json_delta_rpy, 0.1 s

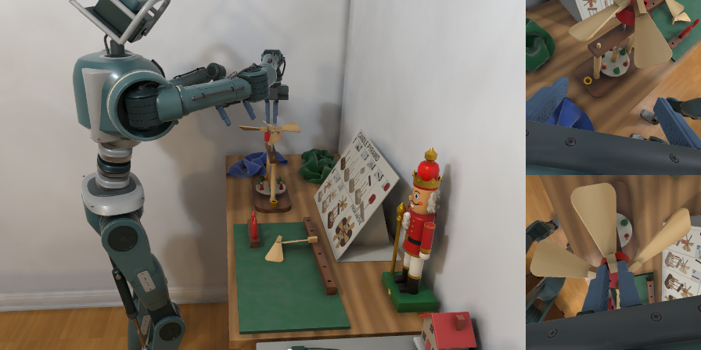R 526 13 287, -4 -10 -99, 94 -34 0, 13. L 466 153 258, 21 -64 -74, -95 -32 0, 110. Base. Camera -176 -1421 773, 39 83 -40, 91 -42 1

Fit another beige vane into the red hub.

{"right": {"position": {"x": 4.6, "y": -9.5, "z": 3.3}, "rotation": {"roll": 0.4, "pitch": -0.2, "yaw": -1.9}, "grip": 0.20}}
